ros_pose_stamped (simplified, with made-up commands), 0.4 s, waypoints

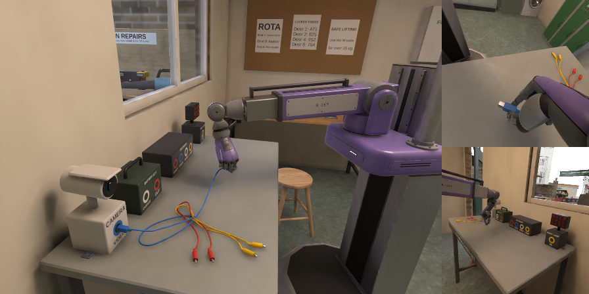R 569 -20 71, -5 -40 -92, -29 88 -37, 0, tips 15 37 122, 16 60 122, 7 33 71, -8 29 65, -17 31 57. Base. Camera 733 864 514, -13 -92 -37, -99 13 3
pose: {position: {x: 0.5688, y: -0.0204, z: 0.0714}, orientation: {x: 0.136, y: -0.969, z: 0.198, w: 0.054}}
gripper: {position: 0.0000}
thumb: {thumb_x: 0.0146, thumb_y: 0.0368, thumb_z: 0.1218}
index: {index_x: 0.0163, index_y: 0.0602, index_z: 0.1219}
middle: {middle_x: 0.0069, middle_y: 0.0325, middle_z: 0.0707}
ring: {ring_x: -0.0076, ring_y: 0.0289, ring_z: 0.0647}
little: {little_x: -0.0171, little_y: 0.0309, little_z: 0.0571}
base: {forward: 0.0000, left: 0.0000, turn_left: 0.000}

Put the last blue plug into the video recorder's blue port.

pose: {position: {x: 0.5787, y: -0.0349, z: 0.0728}, orientation: {x: -0.067, y: -0.971, z: 0.225, w: 0.045}}
thumb: {thumb_x: 0.0183, thumb_y: 0.0544, thumb_z: 0.1141}
index: {index_x: 0.0188, index_y: 0.0439, index_z: 0.1164}
middle: {middle_x: 0.0069, middle_y: 0.0325, middle_z: 0.0703}
ring: {ring_x: -0.0080, ring_y: 0.0287, ring_z: 0.0623}
little: {little_x: -0.0165, little_y: 0.0309, little_z: 0.0575}
